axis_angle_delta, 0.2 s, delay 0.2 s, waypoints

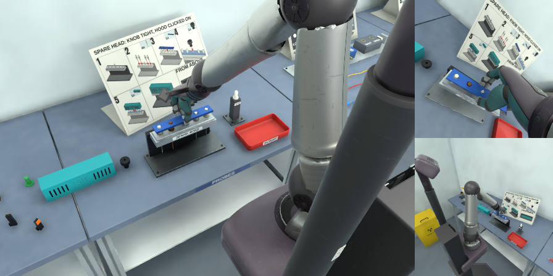R 500 81 1016, 0 0 -100, 100 2 0, 25, tips 15 26 124, 24 66 126, 7 66 125, -9 41 57, -21 39 52. Base. Camera -160 380 1657, 61 -35 -71, -49 -87 1

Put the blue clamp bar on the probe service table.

position: -0.8 2.2 3.6; gripper: 1.0; thumb: 0.1 1.4 -0.3; index: -0.1 -0.8 -0.2; middle: -0.1 -0.6 -0.2; ring: -0.1 0.2 -0.1; little: 0.0 0.0 0.0
base: 0.0 0.0 0.0
